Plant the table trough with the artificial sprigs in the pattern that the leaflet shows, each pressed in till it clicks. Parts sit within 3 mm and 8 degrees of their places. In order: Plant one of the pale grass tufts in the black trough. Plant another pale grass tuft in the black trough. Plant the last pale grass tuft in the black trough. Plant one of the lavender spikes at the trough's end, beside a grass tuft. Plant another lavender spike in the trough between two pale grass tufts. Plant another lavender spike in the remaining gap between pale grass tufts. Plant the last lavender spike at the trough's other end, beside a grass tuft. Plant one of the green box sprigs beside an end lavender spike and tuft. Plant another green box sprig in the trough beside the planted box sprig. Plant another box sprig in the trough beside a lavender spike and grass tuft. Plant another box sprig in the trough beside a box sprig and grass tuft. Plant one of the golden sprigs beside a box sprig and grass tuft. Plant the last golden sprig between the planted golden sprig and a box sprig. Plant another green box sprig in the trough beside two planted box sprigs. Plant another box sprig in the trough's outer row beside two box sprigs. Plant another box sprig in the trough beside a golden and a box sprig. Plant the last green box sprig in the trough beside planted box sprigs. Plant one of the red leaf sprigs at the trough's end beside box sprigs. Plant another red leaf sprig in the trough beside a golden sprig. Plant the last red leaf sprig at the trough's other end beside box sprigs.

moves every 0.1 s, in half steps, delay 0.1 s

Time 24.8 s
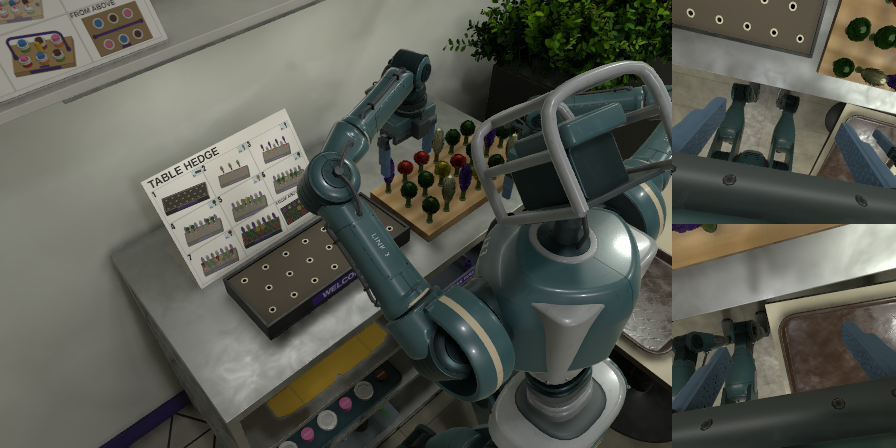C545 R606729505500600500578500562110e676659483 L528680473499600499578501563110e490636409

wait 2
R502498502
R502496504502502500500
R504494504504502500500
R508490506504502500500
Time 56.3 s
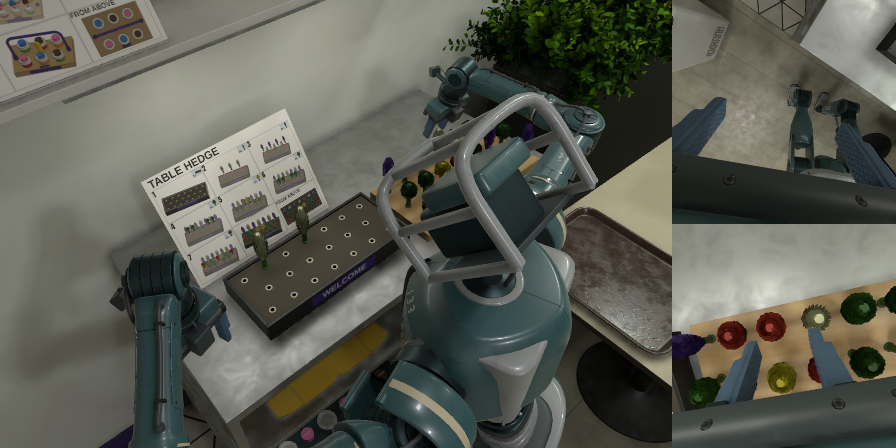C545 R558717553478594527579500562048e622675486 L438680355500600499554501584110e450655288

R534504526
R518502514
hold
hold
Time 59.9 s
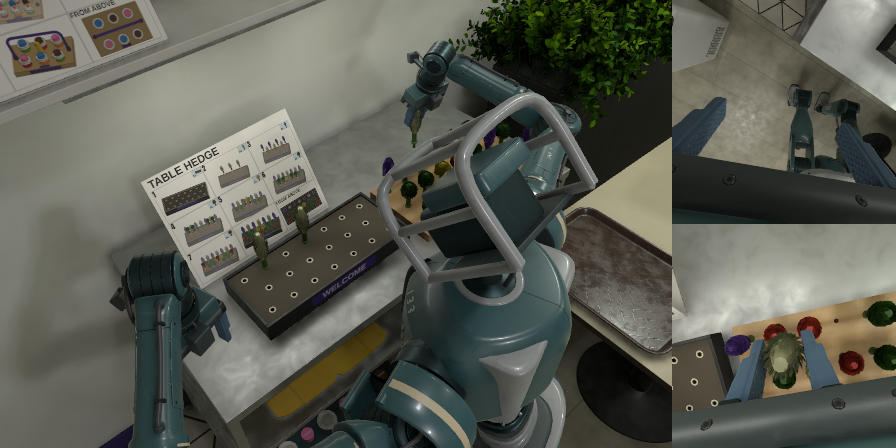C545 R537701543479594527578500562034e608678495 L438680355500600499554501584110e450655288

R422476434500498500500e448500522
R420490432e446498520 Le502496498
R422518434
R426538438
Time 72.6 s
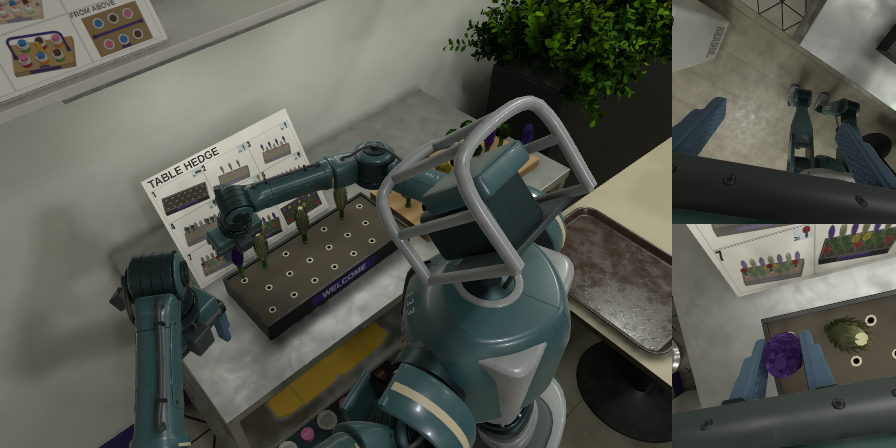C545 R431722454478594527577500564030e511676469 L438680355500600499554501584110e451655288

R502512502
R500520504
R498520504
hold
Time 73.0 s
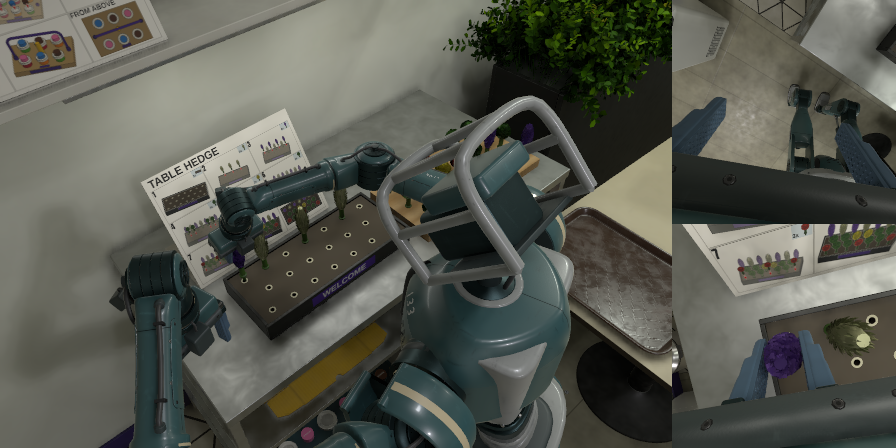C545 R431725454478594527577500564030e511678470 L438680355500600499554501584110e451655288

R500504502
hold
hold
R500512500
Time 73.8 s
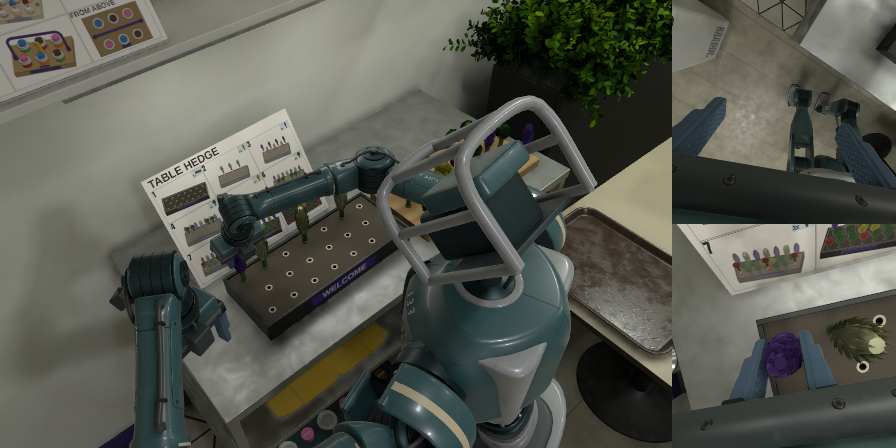C545 R431729454478594527577500564030e511680470 L438680355499600499554501584110e451655288

hold
R500510500
R500498500
R500496500
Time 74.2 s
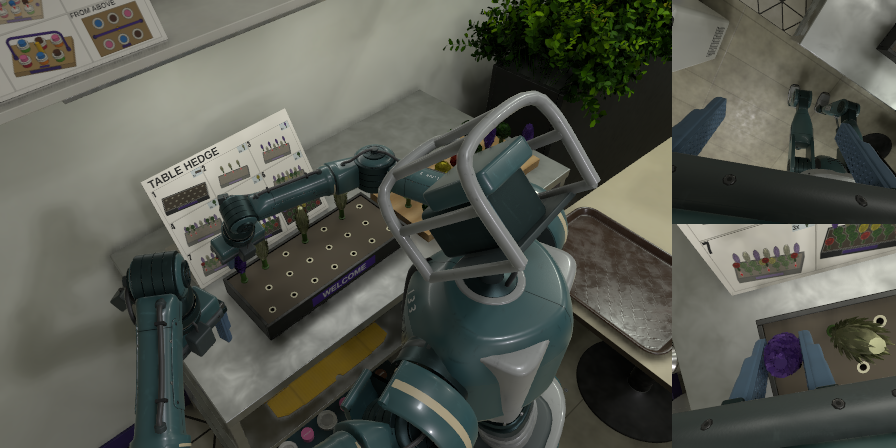C545 R431729455478594527577500564030e511680470 L438680355500600499554501584110e451654288

hold
hold
hold
R500496500500500500514
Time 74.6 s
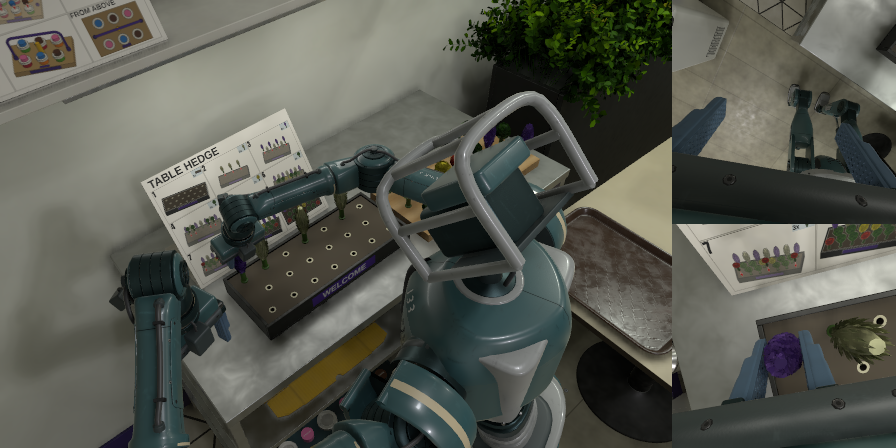C545 R431729455478594526577500564030e511680470 L438680355500600499554501584110e451654288

hold
hold
hold
R502498500
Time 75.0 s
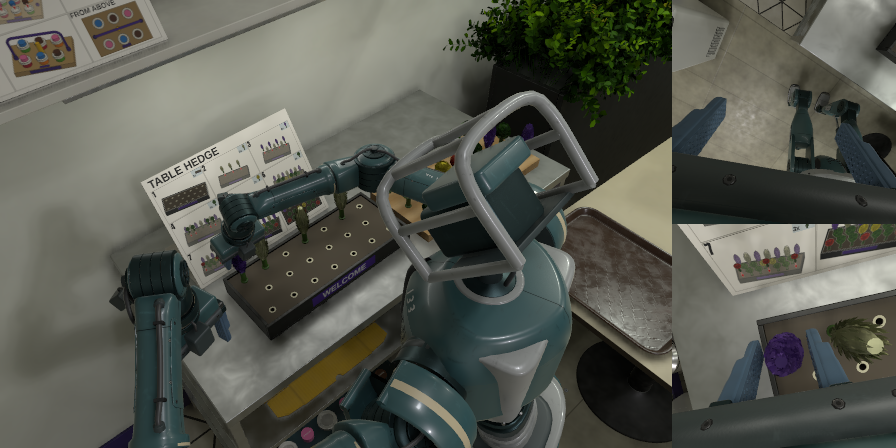C545 R431729455478594526577500564044e511679470 L438680355500600499554501584110e451654288

R504482500
R508462504
R512438508
R522426512
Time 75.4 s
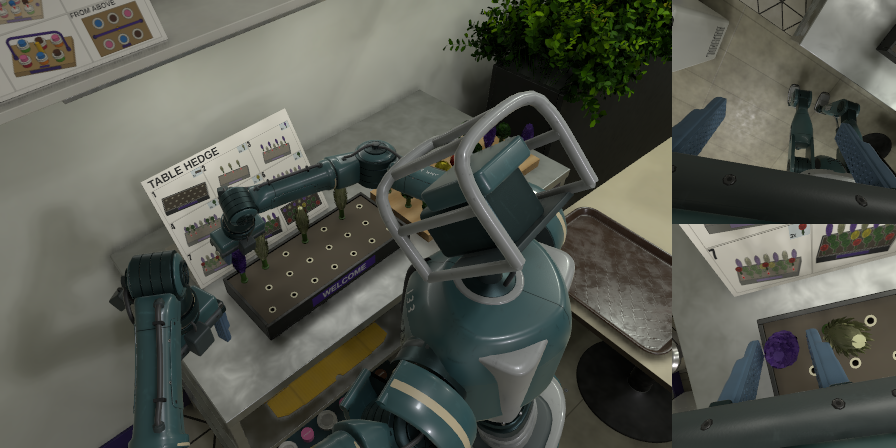C545 R432721455478594526577500564044e512676471 L438680355500600499554501584110e451654288

R548432526e532462538
R572452538500502498500
R590476548
R596496552
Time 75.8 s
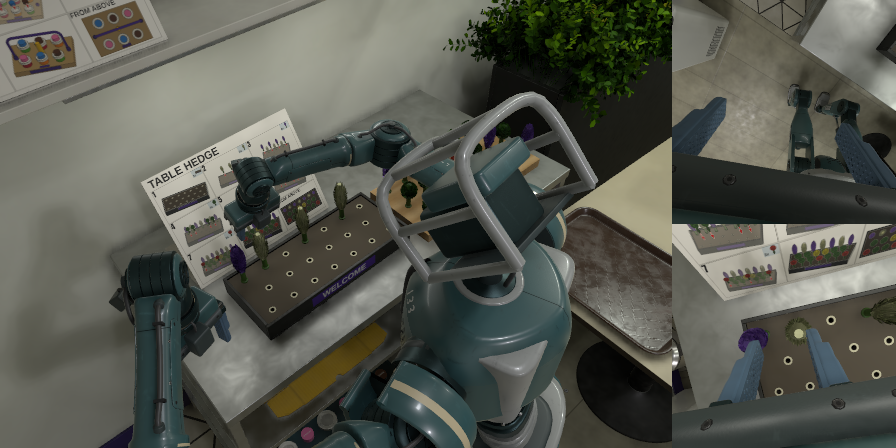C545 R444710461478594527577500563044e519671479 L438680355500600499554501584110e451654288

R598506552
R600506552e592506558
R602506552e600502552
R600506554
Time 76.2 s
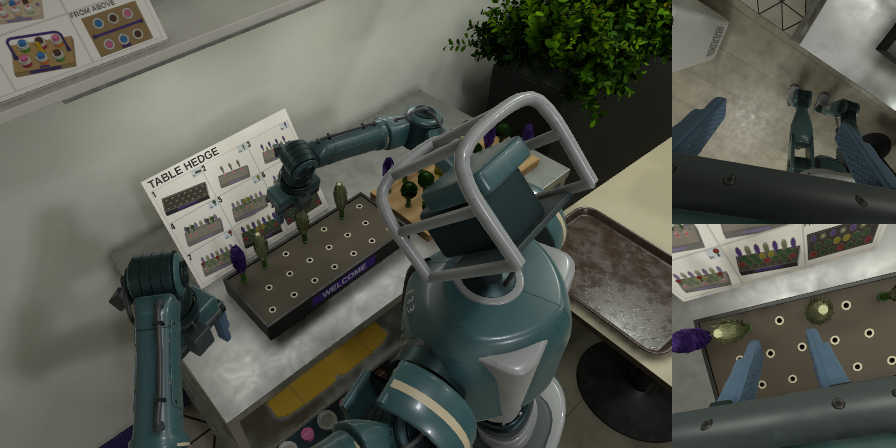C545 R468710474478594527577500563044e544672496 L438680355500600499554501584110e451654288

R598506552
R598506552
R602506554
R602506552
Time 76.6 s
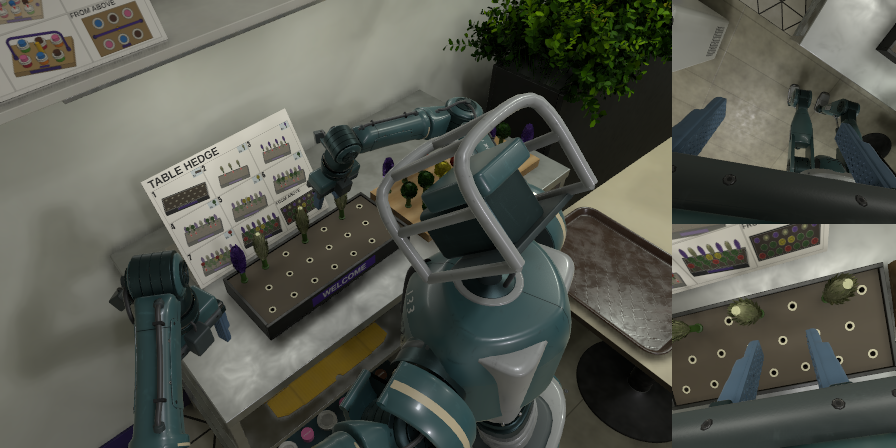C545 R487711483478594527577500563044e561674501 L438680355500600499554501584110e451654288

R600506552500502500500
R598506552
R598504552
R598504552
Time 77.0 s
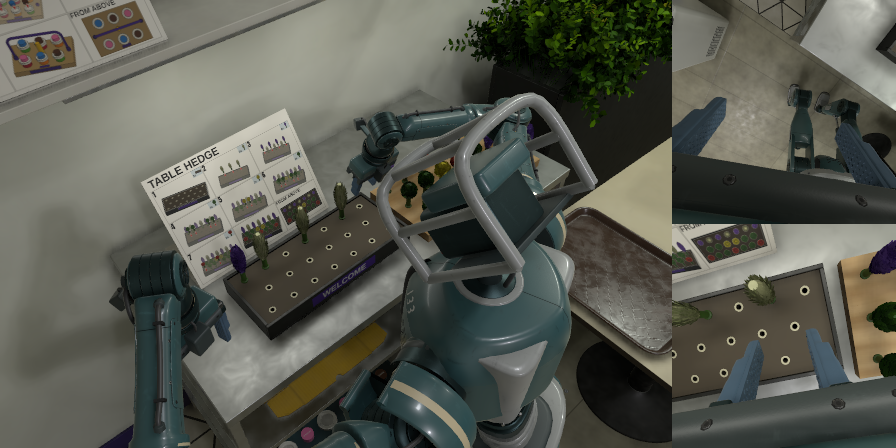C545 R511713496478594527578501563044e594677500 L438680355500600499554501584110e451655288

R598506552
R598504552500502498500
R600504552
R600504552
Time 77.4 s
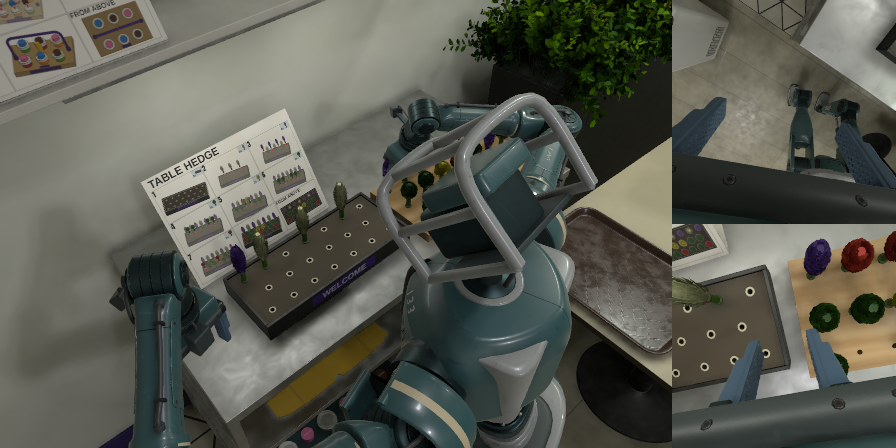C545 R533714507478594527578500562044e618677489 L438680355500600499554501584110e451655288

R598504550e580504438
R598504552e568508440
R598504552e558508438
R598504550e546508442
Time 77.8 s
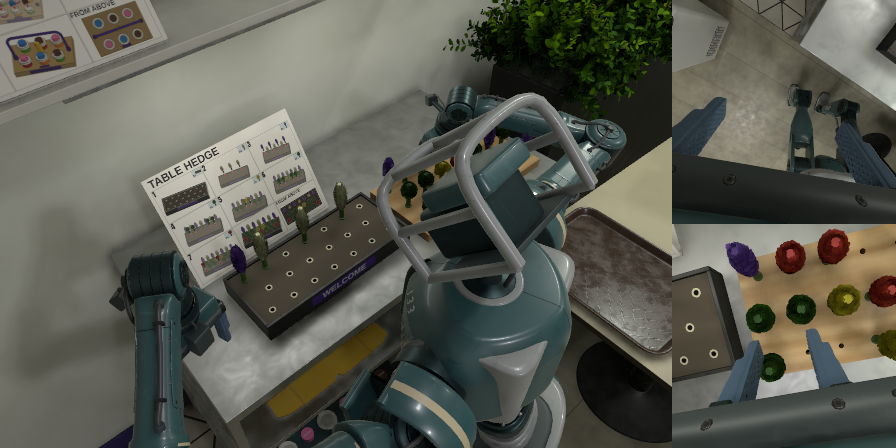C545 R554715518478594527578501562044e634679475 L438680355500600499554501584110e451654288

R600504552e542508446
R598506550500502498500e530506456
R598506550e524504462
R598504552e518504470
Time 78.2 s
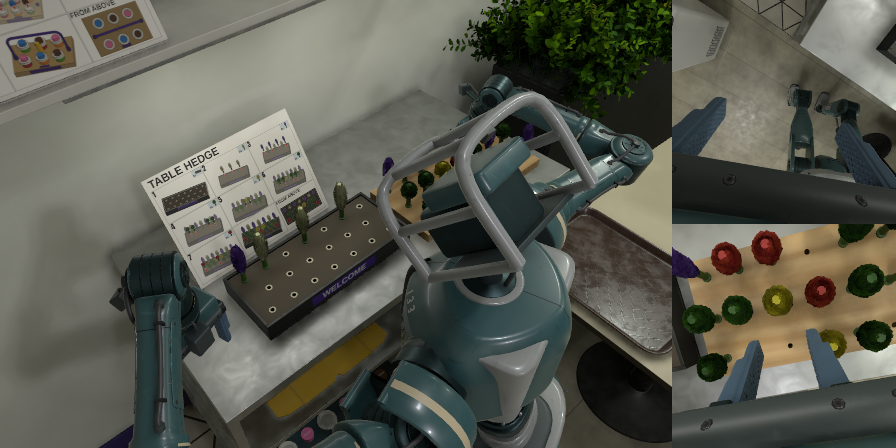C545 R573716528479594527579501562044e640680467 L438680355500600499554501584110e451654288

R598504552e514504476
R598504552e510506482
R598502550e504504492
R600504550e500502500
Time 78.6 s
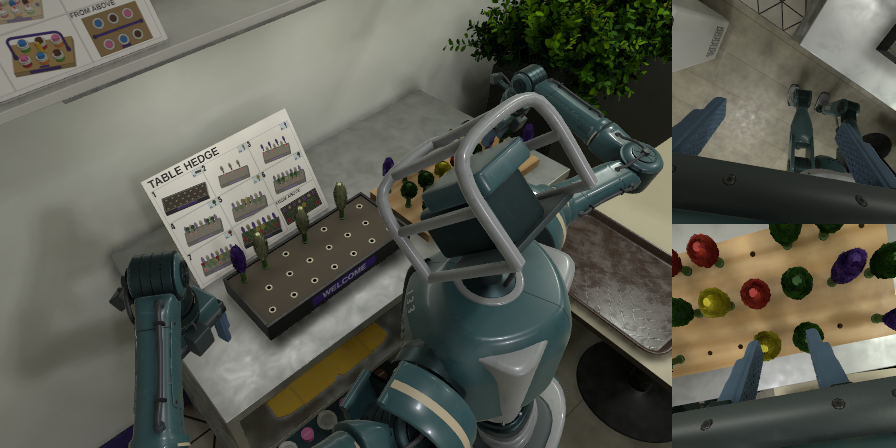C545 R597716540478594527579501562044e643681461 L438680355500600499554501584110e451654288

R598504550e496500508
R596504552
R586506548
R574508540
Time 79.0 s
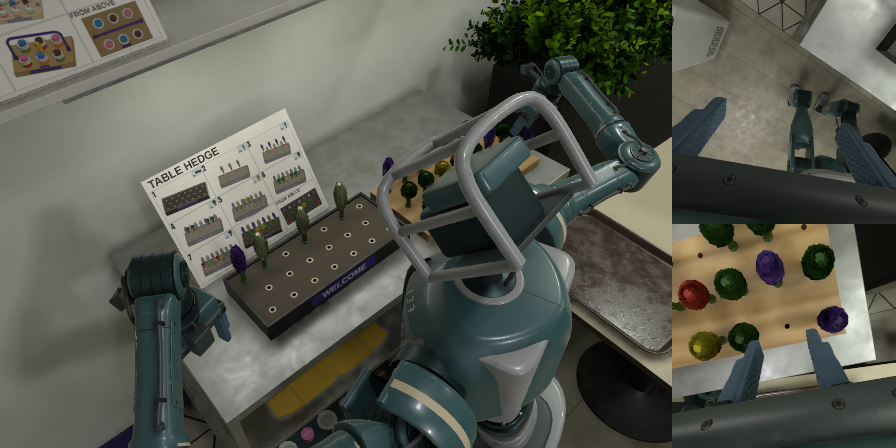C545 R616717550478594527579501562044e642681463 L438680355500600499554501584110e451654288

R556508530500502498500
R538506520
R518502510
R504500504
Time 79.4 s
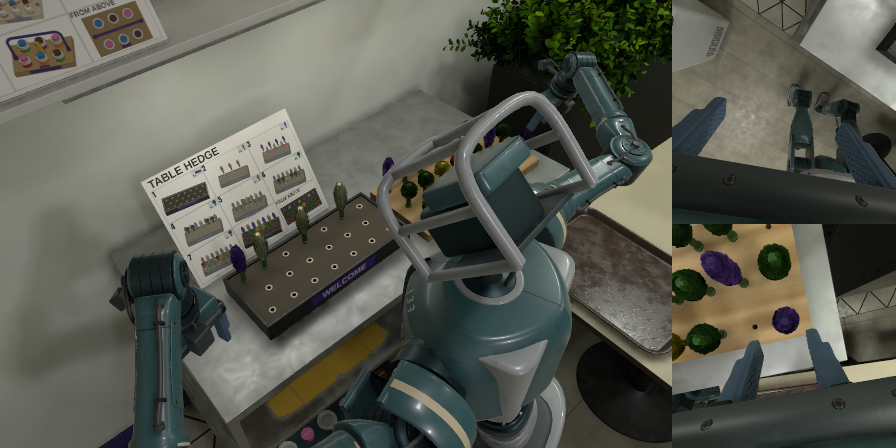C545 R627719555478594527579501561044e639680467 L438680355500600499554501584110e451654288

hold
hold
R494518508
R488538516
R484556520
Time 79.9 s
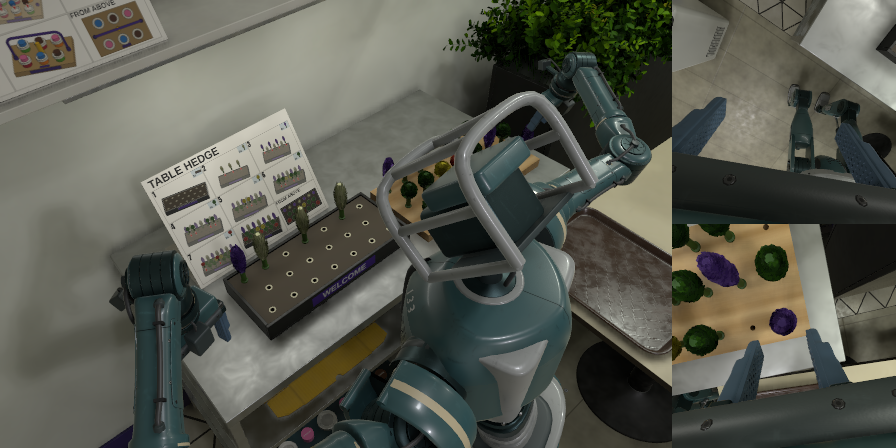C545 R626722557479594527579500561044e639681468 L438680355500600499554501584110e451654288

R484562518
R488552514
R492536510
R494518506
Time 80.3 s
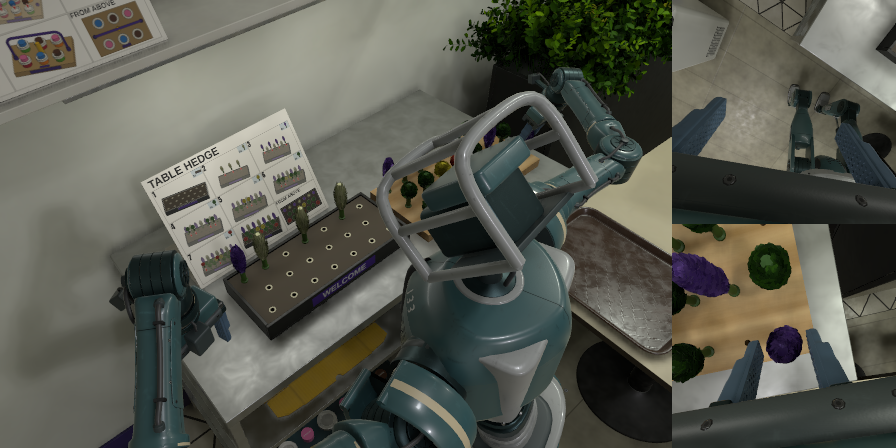C545 R624733560479594527579500561044e637682470 L438680355500600499554501584110e451654288

hold
R502500500
hold
R500500500500500498460
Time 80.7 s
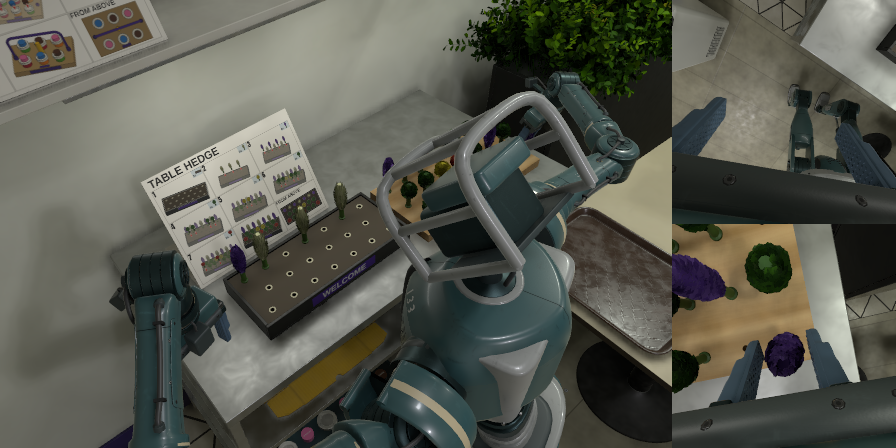C545 R623735561479594527579500561044e636683471 L438680355500600499554501584110e451654288

R500500500500500498460
R500500500500500500462
hold
R500496500
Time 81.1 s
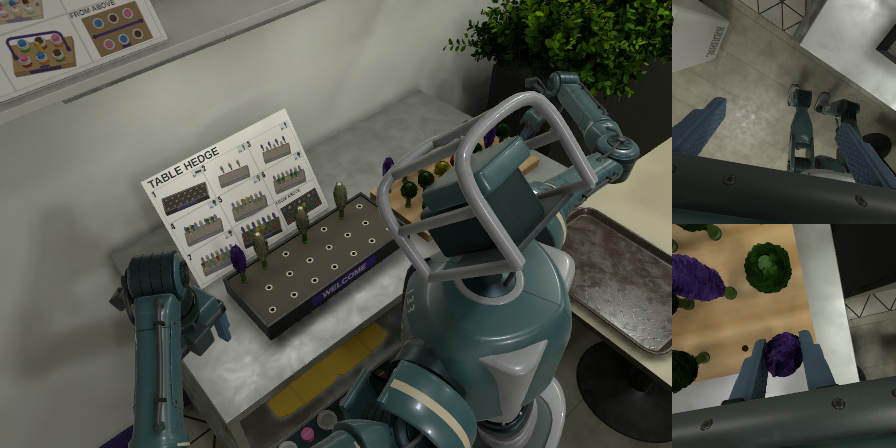C545 R623735561479594527579500561030e636683471 L438680355500600499554501584110e451654288

R500482500
R498464498
R488442494
R474430486e504494496
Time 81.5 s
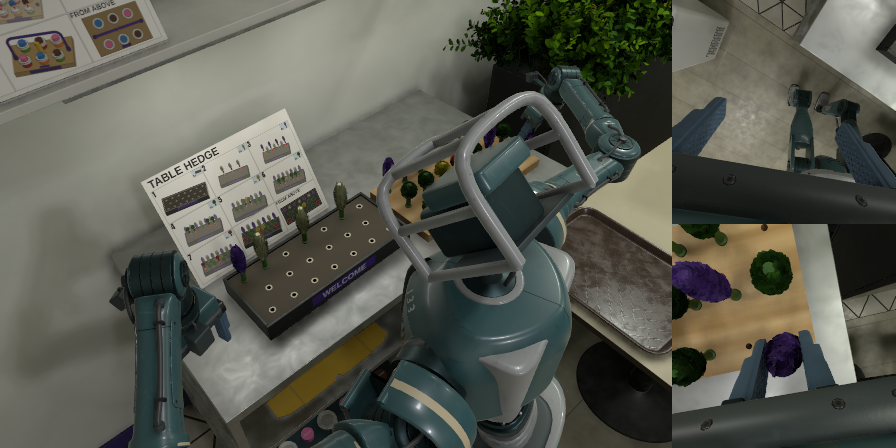C545 R622727560479594527579500561030e637681471 L438680355500600499554501584110e451654288

R450434474
R428444464
R416448458500498500500
R414450456
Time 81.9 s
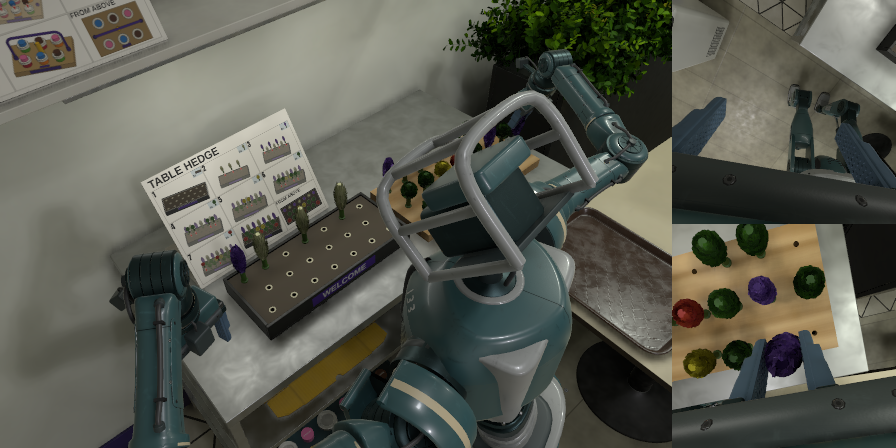C545 R608714553480594528579499561030e639680468 L438680355500600499554501584110e451654288

R412456454
R410466454
R406476454e494502508
R402484452e488502518
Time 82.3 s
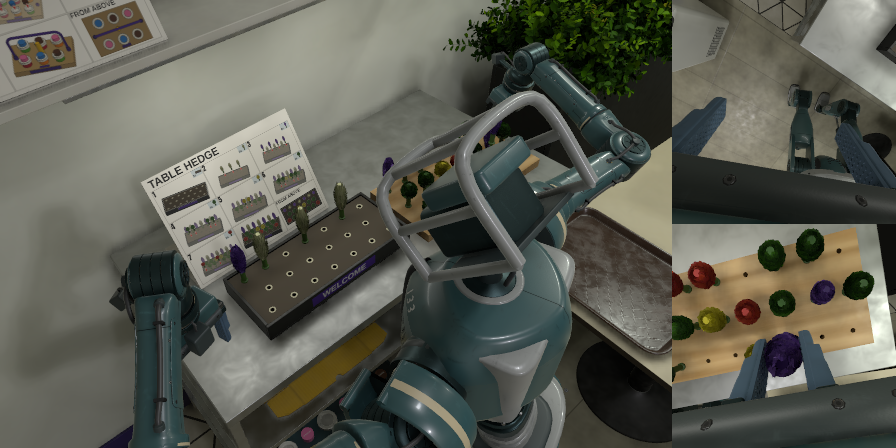C545 R591706544480594527579499561030e639679468 L438680355500600499554501584110e451654288

R404488450500498502500e484502520
R404488450
R404488452
R406488452
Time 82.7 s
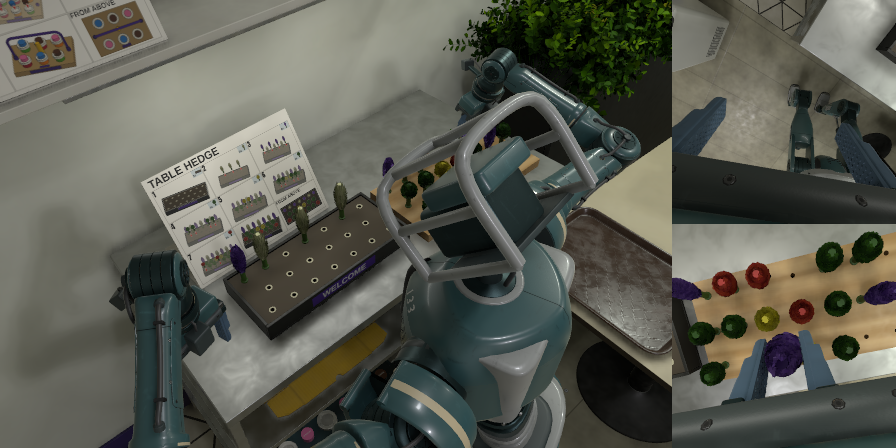C545 R568703532479594528578499562030e634678474 L438680355499600499554501584110e451654288

R406488450
R402488450
R404488450
R404488450
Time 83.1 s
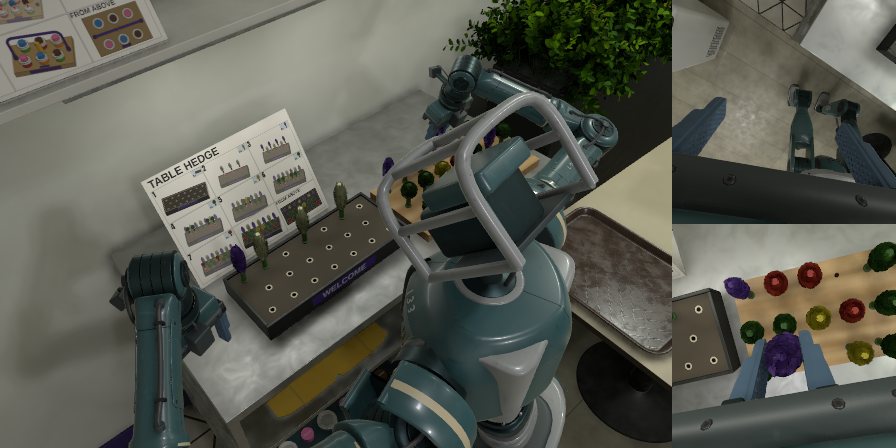C545 R547700522479594527578499562030e624677485 L438680355500600499554501584110e451654288

R404488450
R404486450500498502500
R406486452
R406488452
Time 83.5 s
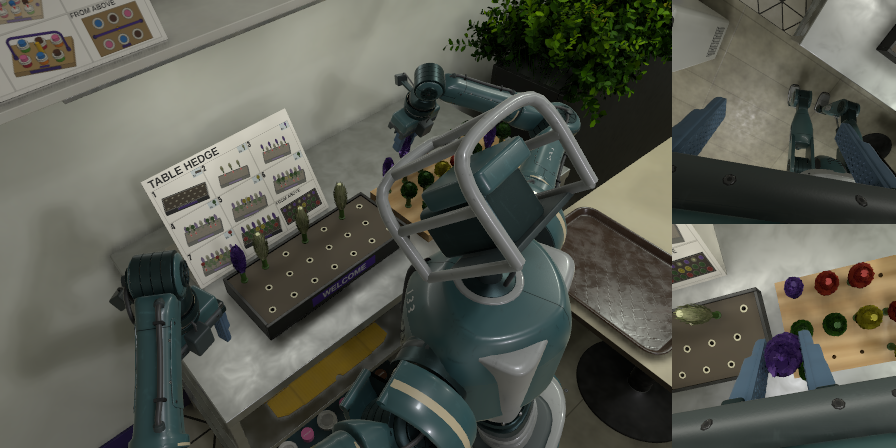C545 R529698512479594527578499562030e611676493 L438680355500600499554501584110e451654288

R404488450e398488534
R402486450e396480526
R404486450e396482518
R406488450500498500500
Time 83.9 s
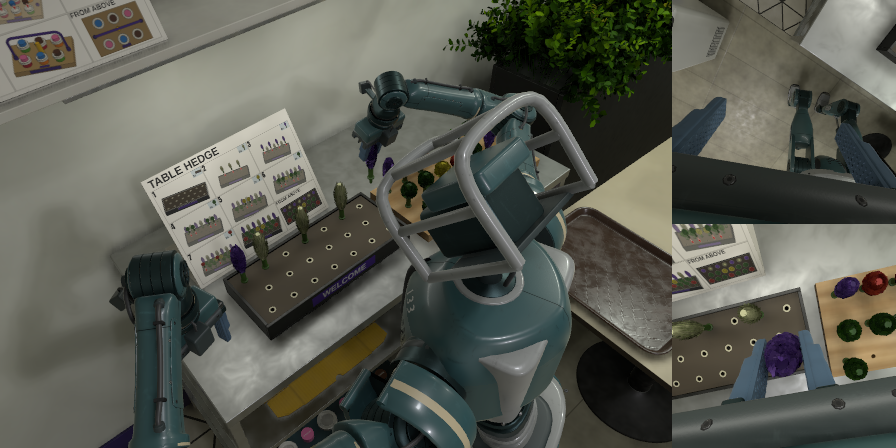C545 R505694500479594527578499563030e583673502 L438680355500600499554501584110e451654288

R406488450
R406488450
R404488450e402468484
R404488450500498502500e412462478
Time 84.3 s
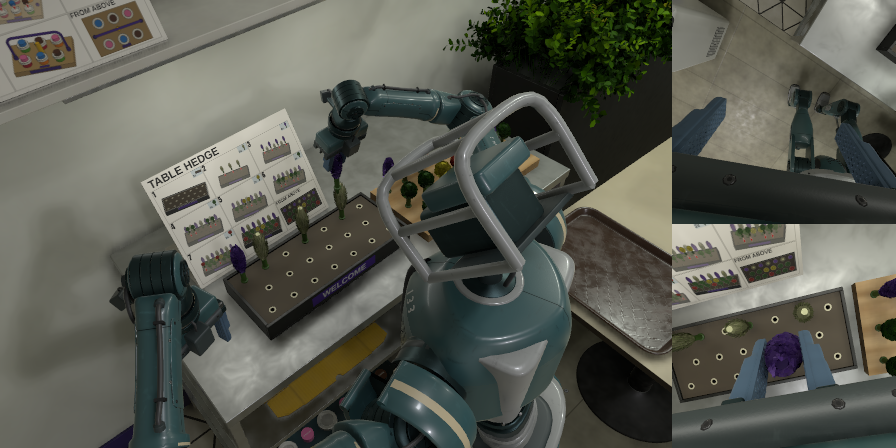C545 R484692489480594527578499563030e560668500 L438680355499600499554501584110e451654288

R406488450
R408498452
R420530458
R436566466
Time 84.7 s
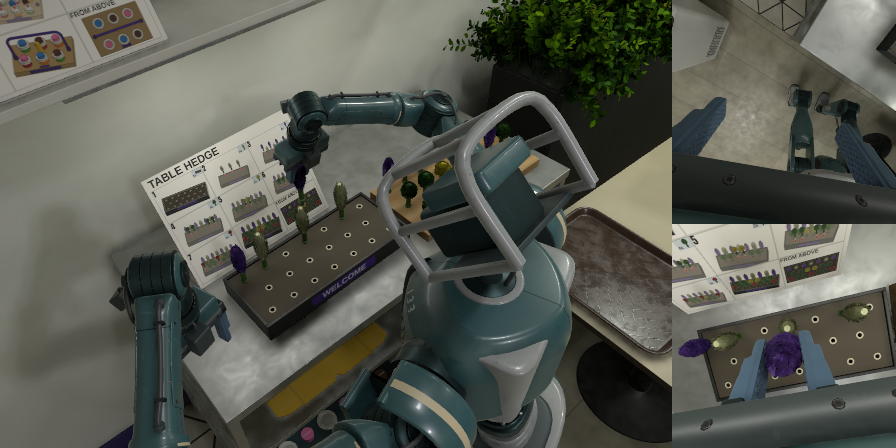C545 R465693479479594527577499564030e541665494 L438680355500600499554501584110e451654288

R452590476
R466596484e480542494
R476592488e488534496
R480580488e490534496
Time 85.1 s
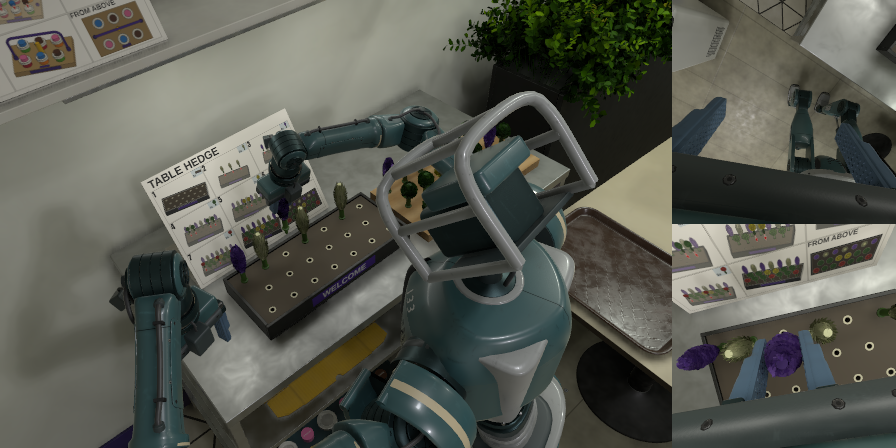C545 R457710475479594527577499563030e535671492 L438680355500600499554501584110e451654288

R488560492
R496542498
R500522500
hold
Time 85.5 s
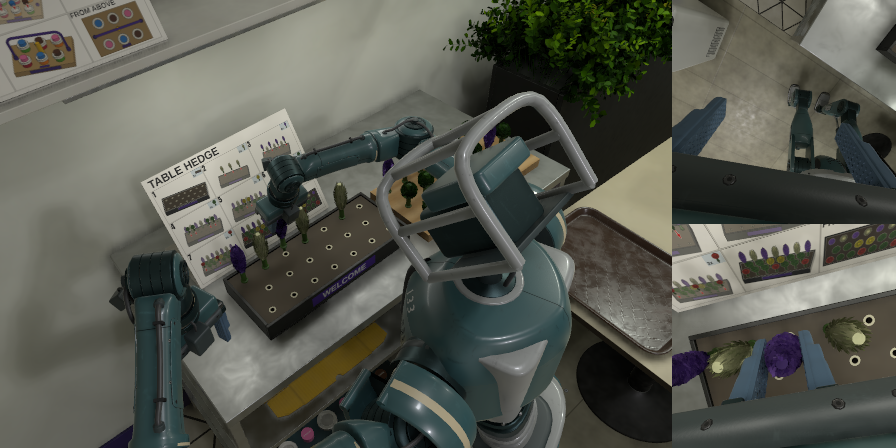C545 R455722474479594527577499564030e534678491 L438680355500600499554501584110e451654288

hold
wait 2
R502500502
hold
hold
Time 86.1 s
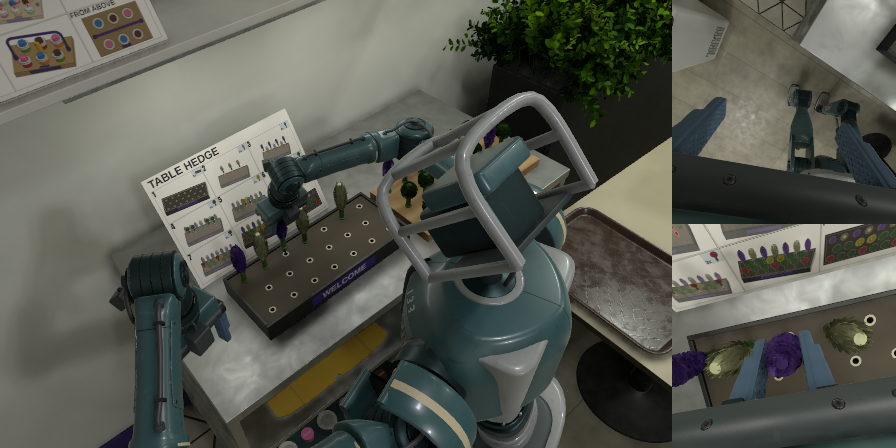C545 R455722474479594527577499564030e534678491 L438680355500600499554501584110e451654288

hold
R500502500
R500506500
R498516502
R498522504
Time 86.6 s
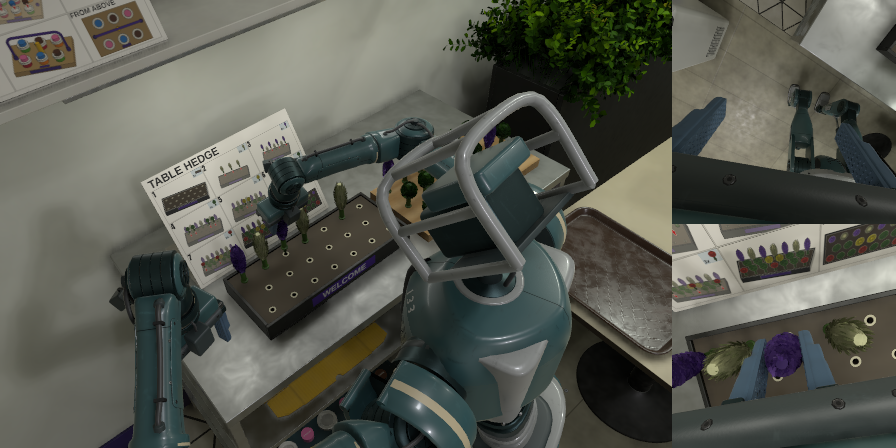C545 R455724474479594527577499564030e534679491 L438680355500600499554501584110e451654288

R498516502
hold
hold
hold
R500512502
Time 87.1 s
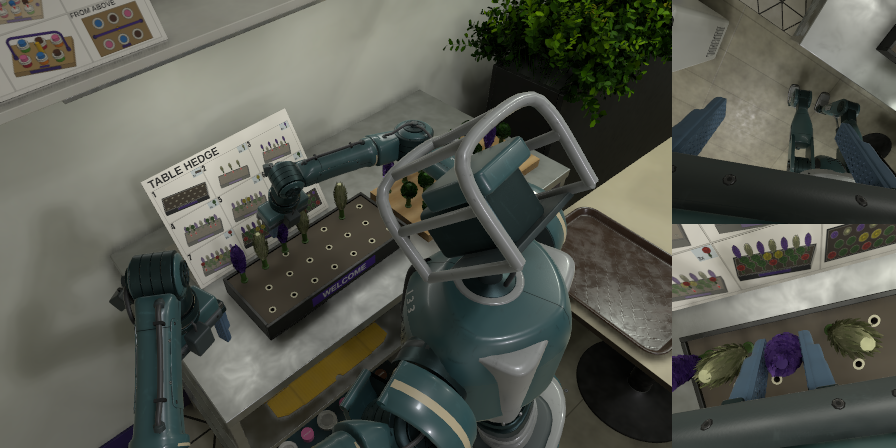C545 R455726474479594526577499564030e534680491 L438680355500600499554501584110e451654288

R500522500
R500530500
R500528500
R500530502
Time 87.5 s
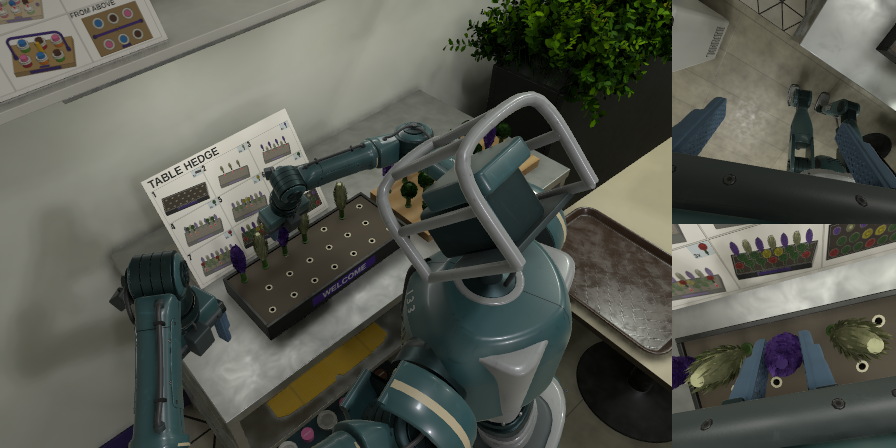C545 R455729474478594527577500564030e534681491 L438680355499600499554501584110e451654288

R500526502
R500514502
R500502502
R500498500
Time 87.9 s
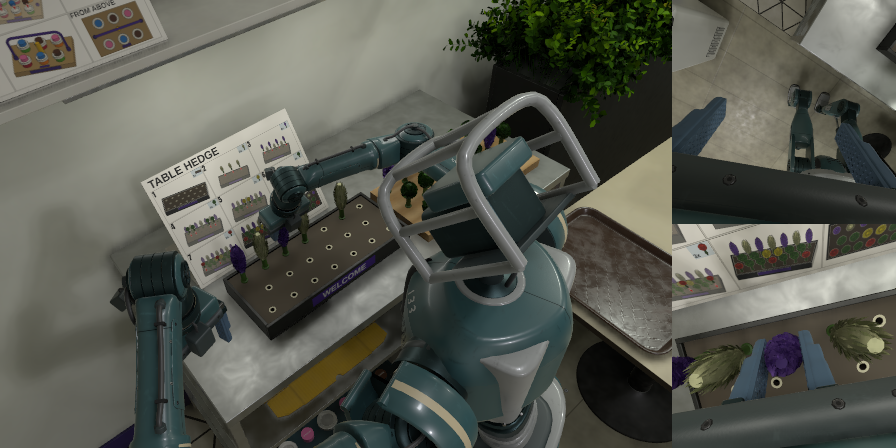C545 R455729474478594527577500563030e534682491 L438680355499600499554501584110e451654288

hold
hold
hold
R500498500500498500514
hold
